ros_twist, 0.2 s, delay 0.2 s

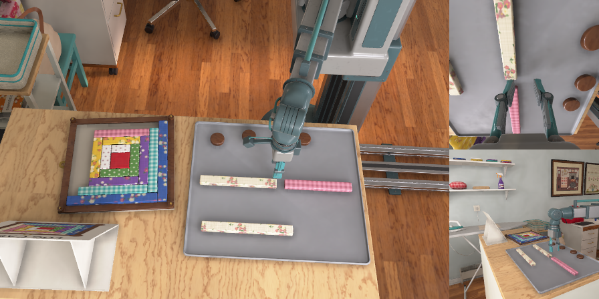R 213 565 55, 1 0 -100, 2 -100 0, 37. Camera 373 1256 1220, -1 -54 -84, -100 -3 3

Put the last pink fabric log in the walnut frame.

twist: {linear: {x: -0.179, y: 0.045, z: -0.007}, angular: {x: 0.00, y: 0.00, z: 0.00}}
gripper: {position: 0.037}
